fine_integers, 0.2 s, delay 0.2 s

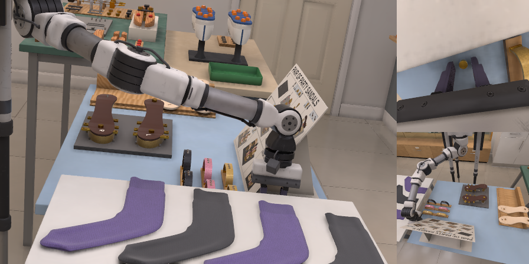R 842 -276 13, -1 -14 -99, -100 9 0, 32. Base. Camera 543 -1630 687, 7 94 -34, 99 -4 12
84159,-27637,1329,20425,-22417,1479,3183,0,0,0

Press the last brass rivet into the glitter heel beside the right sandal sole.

84156,-27615,832,20434,-22405,1492,666,-7,15,0
